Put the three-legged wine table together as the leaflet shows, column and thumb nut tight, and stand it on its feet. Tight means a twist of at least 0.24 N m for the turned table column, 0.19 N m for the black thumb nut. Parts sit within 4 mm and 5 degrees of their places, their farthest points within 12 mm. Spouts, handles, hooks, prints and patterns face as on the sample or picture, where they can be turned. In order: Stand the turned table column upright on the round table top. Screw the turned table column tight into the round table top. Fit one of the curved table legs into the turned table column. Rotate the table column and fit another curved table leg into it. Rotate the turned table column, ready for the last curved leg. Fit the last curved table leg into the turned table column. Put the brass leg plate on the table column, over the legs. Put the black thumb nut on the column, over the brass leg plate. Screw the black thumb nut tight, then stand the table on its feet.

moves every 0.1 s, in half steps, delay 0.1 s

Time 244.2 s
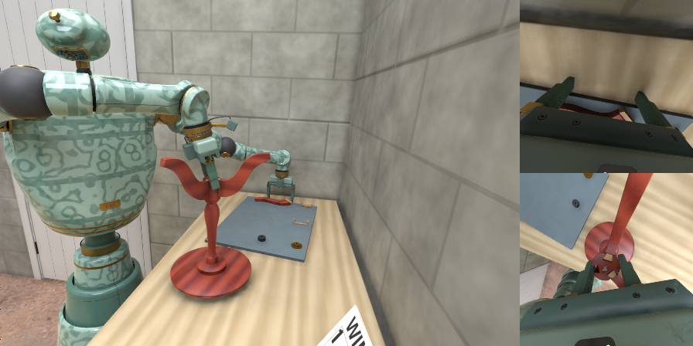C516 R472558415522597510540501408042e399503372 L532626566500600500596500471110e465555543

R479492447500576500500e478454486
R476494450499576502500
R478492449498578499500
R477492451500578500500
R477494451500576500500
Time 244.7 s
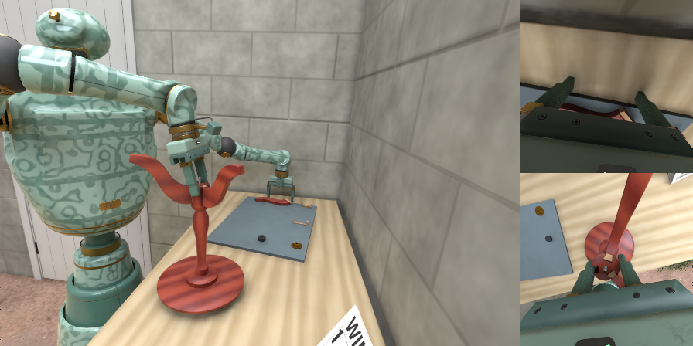C516 R466558400522597491463500407042e393490369 L532626566500600500596500471110e465555543

R477496451500576500500
R479498452500574500500
R481500460500564500500
R487504470498546499500
R493506484498524499500
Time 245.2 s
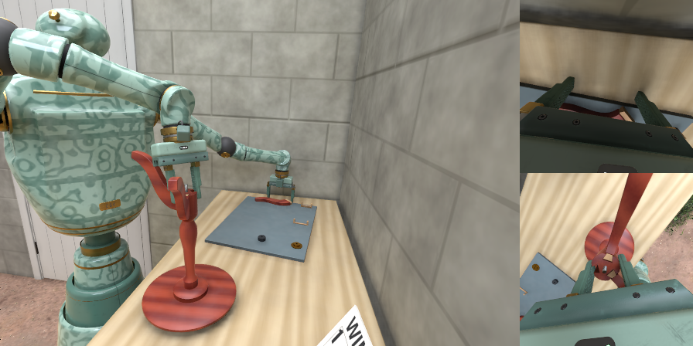C516 R462559389514597481419500442042e391485370 L532626566500600500596500471110e465555543

R496508495500508500500
R496506503
R496504503
R499502502
R499502502
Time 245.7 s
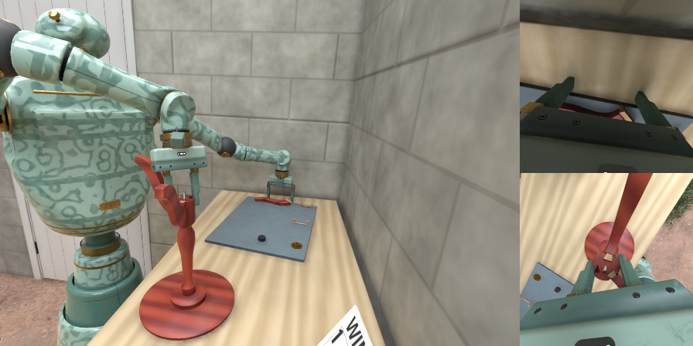C516 R462562388512597480415500448042e392485370 L532626566500600500596500471110e465555543

R497500501500500500500
R498500499
hold
hold
R500502500 L497498494
R500504500 L494498490
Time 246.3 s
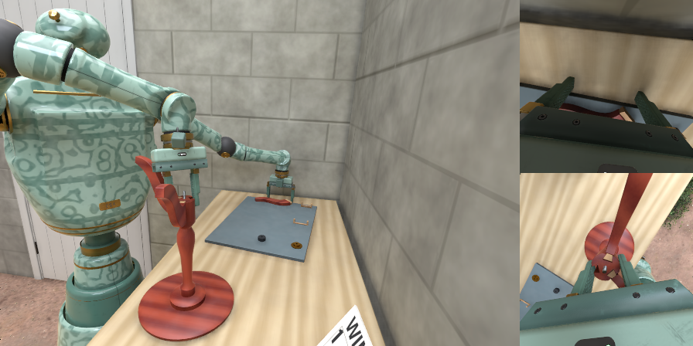C516 R461562388512597479415499448042e392485371 L532626566500600500596500471110e465555543

R498506499 L492500486
R498510499 L493500484500498500500
R500510500503508499500 L489500482
R498510499503516499500 L486498481500496500500
R498510499503520499500 L484498480
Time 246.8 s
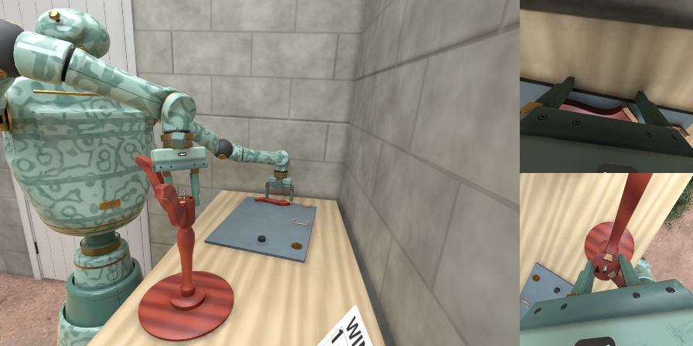C516 R461562388511597478414499449042e392486371 L530626562500600500596500472110e461559544

R500510500503522499500 L485500478500496500500
R499510502501524498500 L485500478498496499500
R500510500503526499500 L485500478498496499500
R498510499503524499500 L484500480500496500500
R498510499501522498500 L486498481500496500500
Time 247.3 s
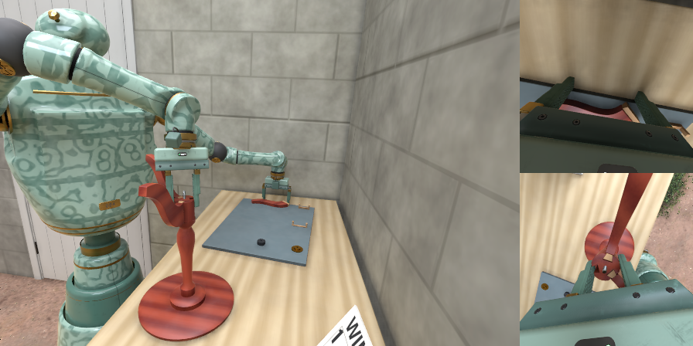C516 R461562388507597477406499467042e394485375 L526626557500600500597500475110e455563546

R500510500501520498500e506512501 L484498480499496502500
R500510500501520498500 L484498480499496502500
R498510499501522498500 L485500478500496500500
R498510499501522498500 L485500478500496500500
R499510502501522498500 L484500480500496500500
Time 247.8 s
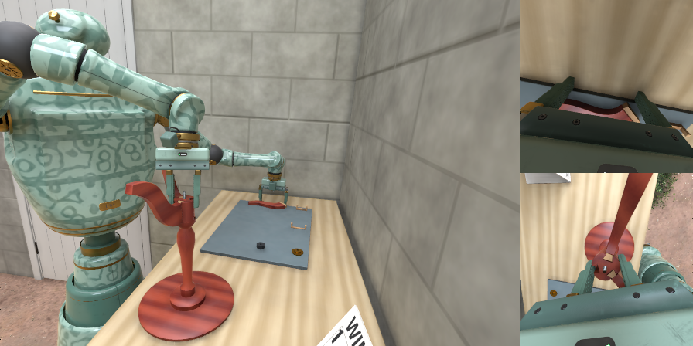C516 R461562388503597475401499484042e395485377 L522626552500600500598500478110e450566547

R500510500501522498500e505514498 L484498480500496500500
R500510500501520498500e504518493 L485498478500496500500
R498510499501518498500 L485500478499496502500
R498510499501514498500 L485500478497496501500
R500510500501512498500 L486500481498496499500
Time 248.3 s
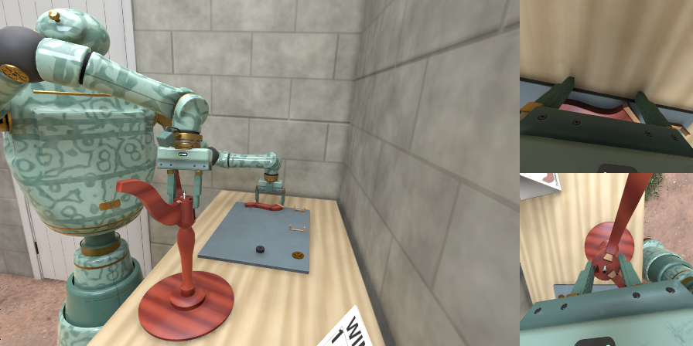C516 R461562388499597475400499501042e397487378 L517626546500600500598500482110e445569548

R500510500501510498500 L488498484
R500510500501510498500 L492500486500498500500
L496500491
hold
hold
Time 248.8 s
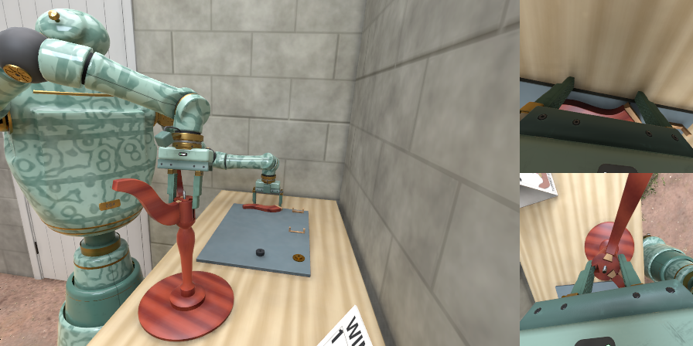C516 R461562388497597475400499506042e397487378 L515626543500600500599500483110e442570548

R500508500 L500494500
R500506500 L502490501
R500504500 L501480503
R500502500 L501470503
L502462501502504501500e505490507
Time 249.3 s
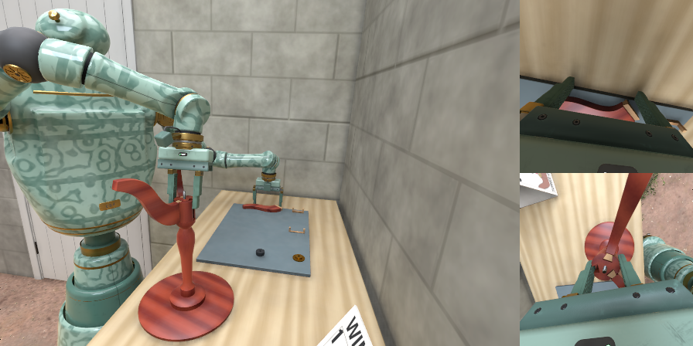C516 R461562388497597475400499507042e397487378 L515622543500600500599500483110e443568549

L505456496500512500500e510488506
L511460485500528500500
L515466477500544500500
L520476468499558502500
L525480464499568502500
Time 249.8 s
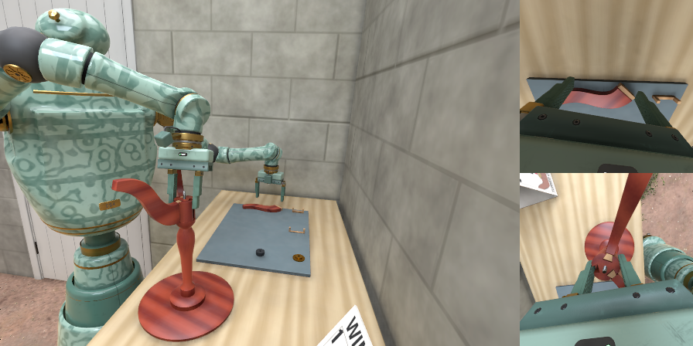C516 R461562388497597475400499507042e397487378 L518613540500600500592500460110e445565550

L525486464500568500500e534492485
L523488467500560500500e528498483
L516490475500546500500
L512492484500530500500
L507496492500514500500
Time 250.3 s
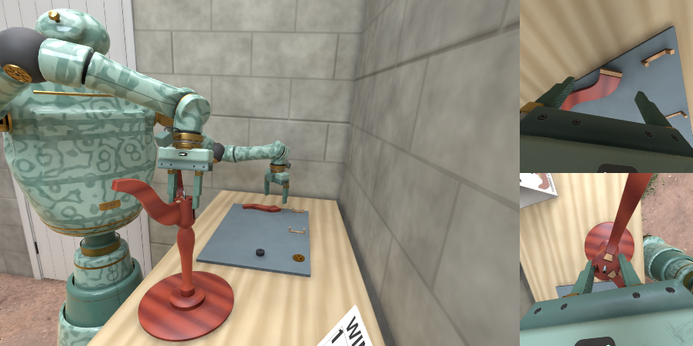C516 R461562388497597475400499507042e397487378 L523610532499600500559501419110e453563547

L501498498
hold
hold
hold
L498516499501500498460
L497532501499502497460
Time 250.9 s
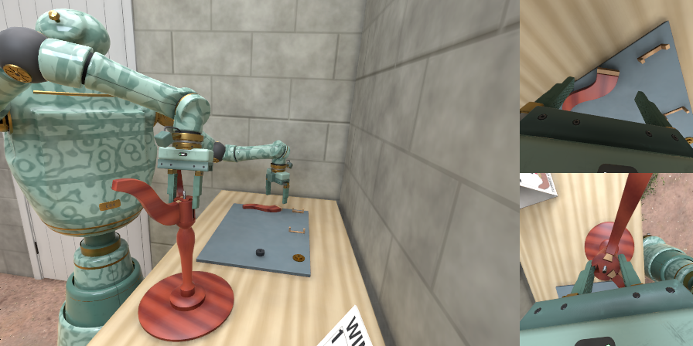C516 R461562388497597475400499507042e397487378 L524610531499600500556501417110e454562547

L497548501498502499460
L498554499498500499484
L501546498
L498530499
L500512500
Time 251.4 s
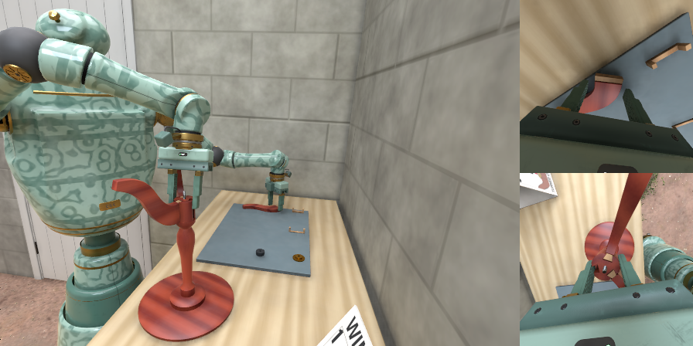C516 R461562388497597475400499507042e397487378 L524621531500600499556499417064e452567544

hold
L500500500
hold
R500494500500500500500
hold
hold
